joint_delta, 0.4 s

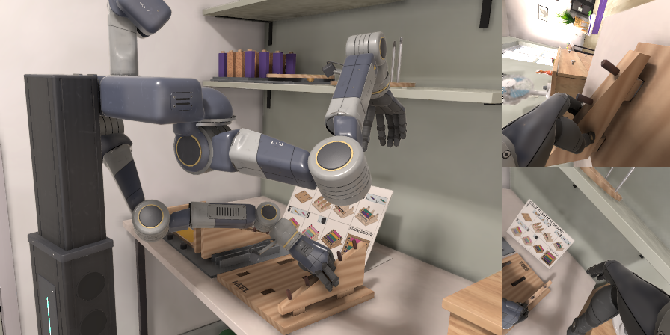R joints 82 91 -45 93 87 -98 10, 430 -427 453, 0 0 -100, 100 0 0, 96, tips 15 -12 123, 21 106 124, 4 106 125, -13 107 122, -28 104 102. L joints -82 45 55 55 5 -44 -100, 400 -338 74, 55 -27 -79, 32 94 -9, 14, tips 15 -31 124, 23 -60 125, 6 -60 125, -10 -43 56, -22 -42 51. Torso joints 619. Base. Camera -504 -848 604, 74 64 -21, 66 -75 2

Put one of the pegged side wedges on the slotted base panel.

R499499498497499501498500 L512496496470515524484486t502478492i499511496m500510496r500501500l500500500 B500500500
